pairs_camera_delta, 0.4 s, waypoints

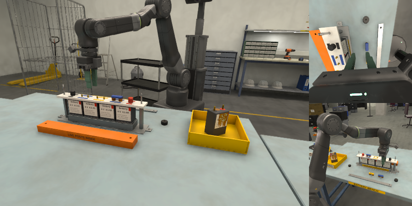R -273 -81 764, -3 94 33, 25 -31 92, 31. Base. Camera 321, 3 -94 -33

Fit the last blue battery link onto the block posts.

position x=+16 y=+61 z=+50 rotation rx=+0.2 ry=+0.0 rz=-0.1
